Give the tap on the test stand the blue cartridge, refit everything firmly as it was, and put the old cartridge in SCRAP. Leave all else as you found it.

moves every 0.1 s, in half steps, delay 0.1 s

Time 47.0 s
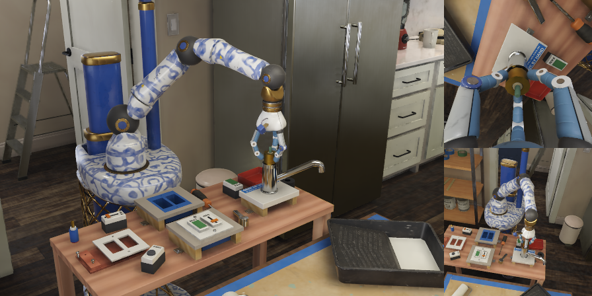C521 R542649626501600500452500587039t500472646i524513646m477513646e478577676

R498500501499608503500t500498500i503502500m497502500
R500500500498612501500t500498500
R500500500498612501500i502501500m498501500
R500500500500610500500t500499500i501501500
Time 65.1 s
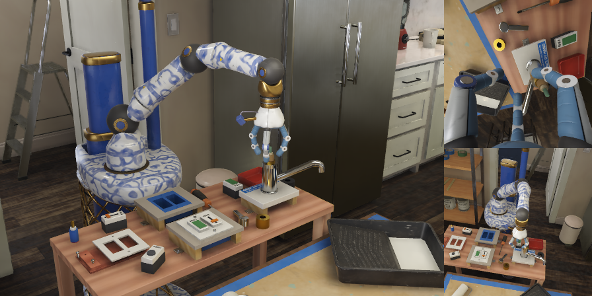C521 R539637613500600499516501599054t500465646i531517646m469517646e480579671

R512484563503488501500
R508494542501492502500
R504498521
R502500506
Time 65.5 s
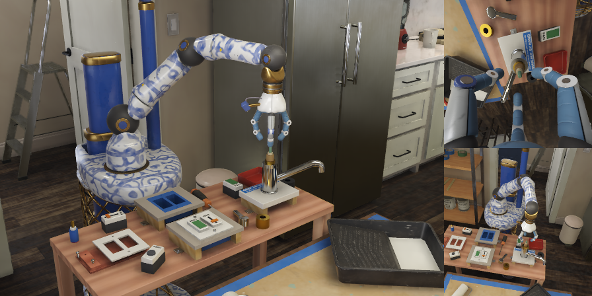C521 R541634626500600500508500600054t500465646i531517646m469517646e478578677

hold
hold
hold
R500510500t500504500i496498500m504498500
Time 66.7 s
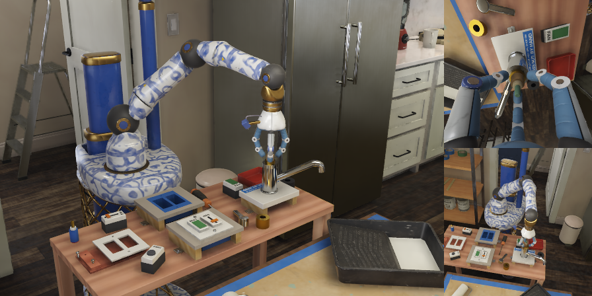C521 R542649626500600500508500600035t500475646i522513646m477513646e480580679

R500502500t500504500i496498500m503499500
Rt500504500i496498500m503499500
Rt500504500i496498500m503498500
Rt500504501i496497500m503498501
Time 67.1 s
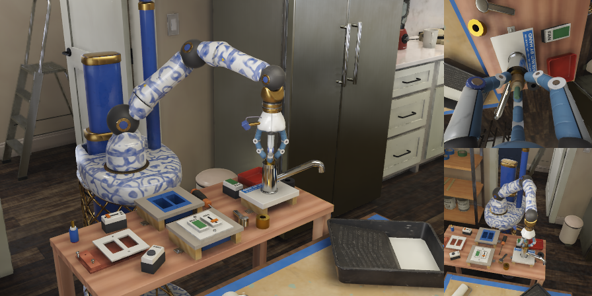C521 R542650626500600500508500600026t500479646i517510647m480511646e481580679

Rt500499500i496497500m503498500
Ri496497500m504498500
Ri500500499m504498500
Rm504498500
Rt500507498i490494495m508496496
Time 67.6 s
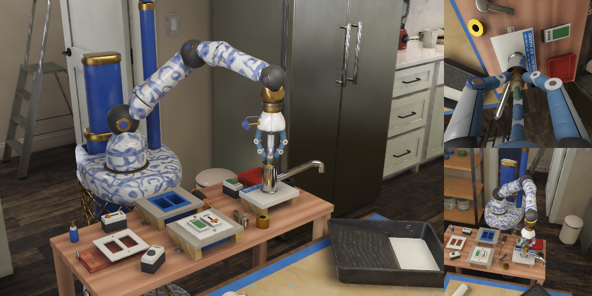C521 R542650626500600500508500600022t500479646i516509646m484509647e481580679

Rt500517492i477487486m520489487
Rt500520490i473485482m524486483
Rt500522488i471483479m527485480
hold
hold
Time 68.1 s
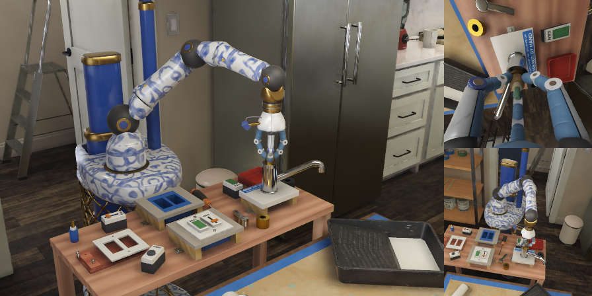C521 R542650626500600500508500600018t500482645i514508646m485508646e481580679

R499494498t500522488i469483477m529484478
R499490498t500525485i466481472m532482473
R499478498t500528483i464479469m535480470
R500466500t500529481i463478466m536480468
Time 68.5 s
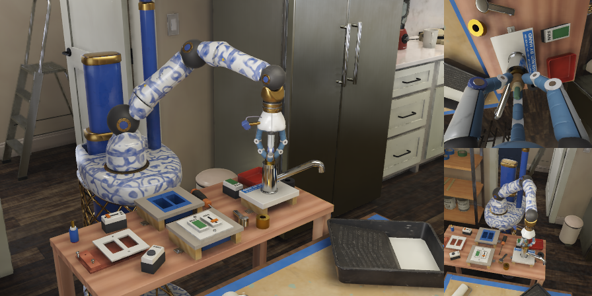C521 R542648626500600500508500600017t500482645i513508646m485508646e480580679

R499456506
R497454514
R494466535500498500500e477478512
R490486559t500524487i468480474m531483476
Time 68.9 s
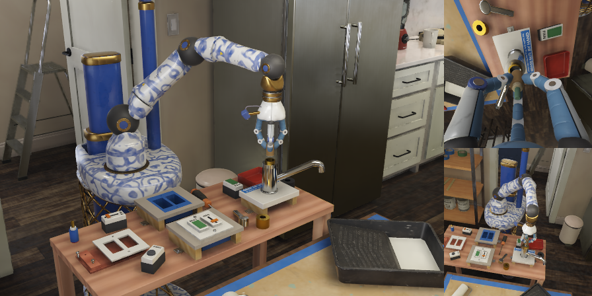C521 R541640631500600500507500600017t500482645i513508646m486508646e477577680

R486510582501496502500t500520490i472483480m527486481
R483534599i472483479
R482558605500496500500t500520489
R481570600500496500500t500524487i468481475m530484477
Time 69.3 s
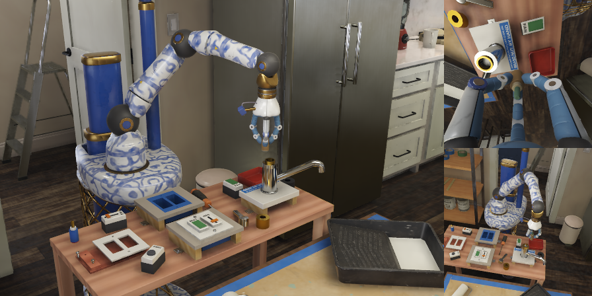C521 R538647649501600500505500600018t500482645i513508646m486508646e470572692

R482580590500496500500t500527484i465480470m533482473
R486582578t500529481i463478466m536481469
R489576560500498500500
R493566540
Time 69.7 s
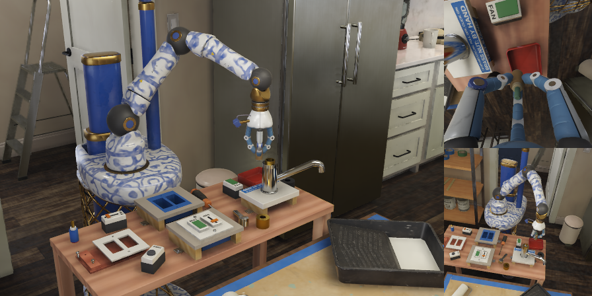C521 R535664665501600500503500600017t500482645i513508646m486508646e467574701

R497548521501498502500t500528482
R497530507
R498514501500500500500t500526484i465479469m534481472
Rt500521489i470482477m528485480
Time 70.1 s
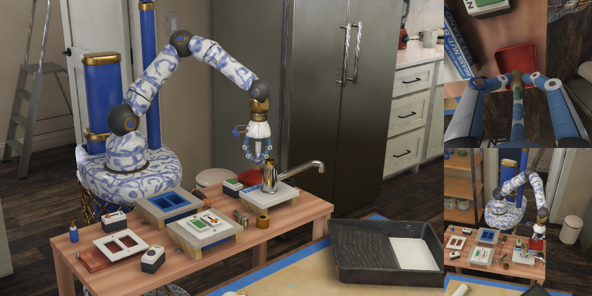C521 R535671668500600500502500600017t500482645i513508646m486508646e469576703

Rt500520489i471482478m527486481
hold
R499500498
R500510500
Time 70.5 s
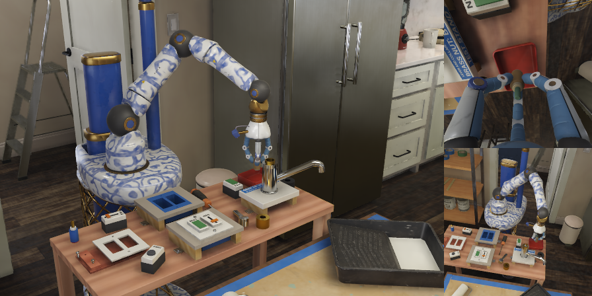C521 R535671668500600500502500600017t500482645i513508646m486508646e469576703

R500520500
R501534502
R499544503
R498542501
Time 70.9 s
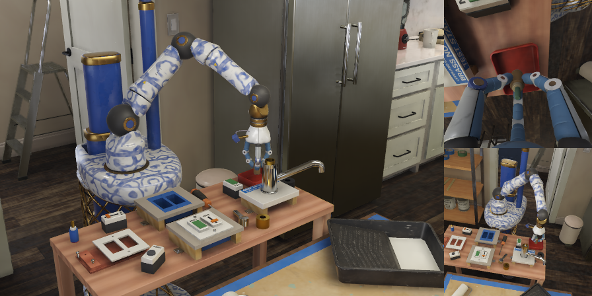C521 R535678669500600500502500600017t500482645i513508646m486508646e472579704

R499532498
R500520500
R500512500
hold
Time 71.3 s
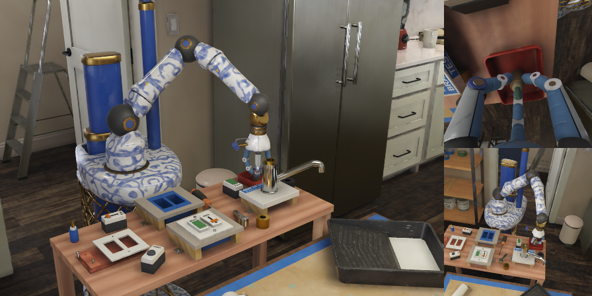C521 R535683669500600500502500600017t500482645i513508646m486508646e474581704

Rt499523487i468481474m530484478
R500504500t499526484i465479469m533483473
Rt499529482i463478465m536481469
Rt500522488i470482476m529485479
Rt500508497i488493494m511494495
R500502500t500499500i500500501m500500501
R500500500t500499500i501501500m499501500
R500498500t500498500i501501500m499501500
R500496500i501501499m498501499
R500490500t500494500i506503500m494503500
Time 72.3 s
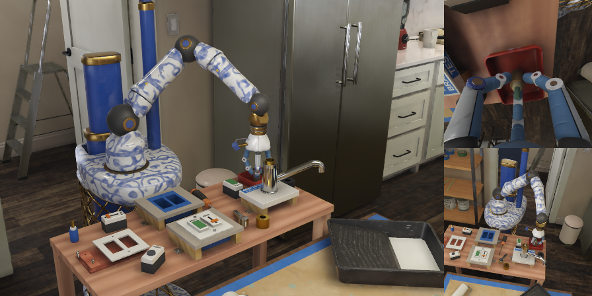C521 R535683669500600500502500600023t500479646i516510646m483510646e473581704

R500472500t500488500i514507500m489507500
R499452498i512506500
R492432495502502496500t500495500
R482418488505506492500
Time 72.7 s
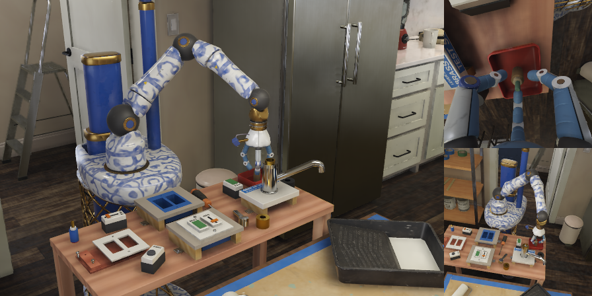C521 R535676668501600500502500600046t500468646i527515646m474516646e469576703

R463416476511512484500t500500501
R445424459516520473500
R423440443523526462500
R409454433526530455500
